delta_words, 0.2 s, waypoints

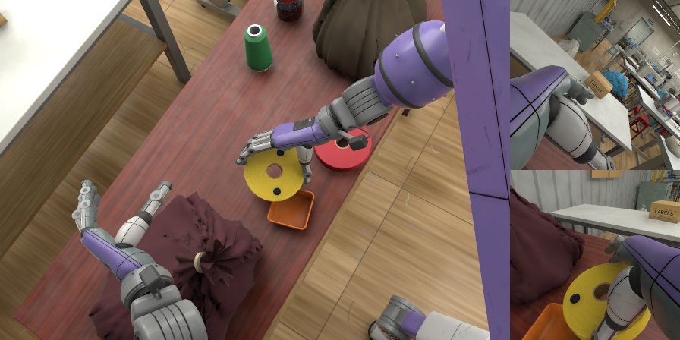R -45 866 316, -30 80 -52, -95 -19 27, 96, tips -2 -6 121, 21 130 107, 3 123 118, -18 120 113. L -251 615 214, 7 25 97, 100 -8 -6, 96, tips 15 12 123, 21 -106 124, 4 -106 125, -13 -107 122. Camera 941, -10 93 36, 99 11 0

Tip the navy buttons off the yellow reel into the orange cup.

R up 2 tipaway 3 tipleft 1t497528503i500500501m501483505r501480506 L right 0
